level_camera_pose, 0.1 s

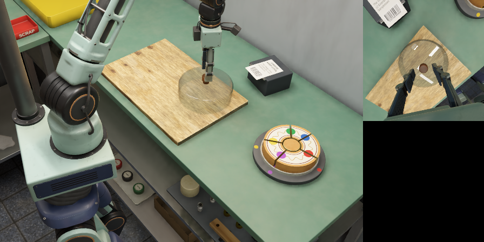R 99 920 1153, 1 100 0, 10 0 -99, 56. Base. Camera 1054, 1 71 70, 100 -1 0
R525730538501600500510500401056 B500500500

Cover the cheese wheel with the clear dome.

R525733538501600500510500401056
